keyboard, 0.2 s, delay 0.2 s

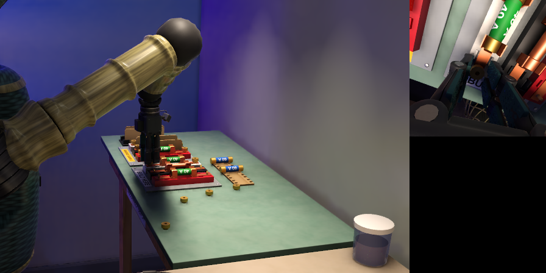R -164 563 1819, 1 100 0, 45 0 -89, 26. Base. Camera 621, 1 26 97, 100 -3 0

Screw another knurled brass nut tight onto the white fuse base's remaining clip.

> r1 q23
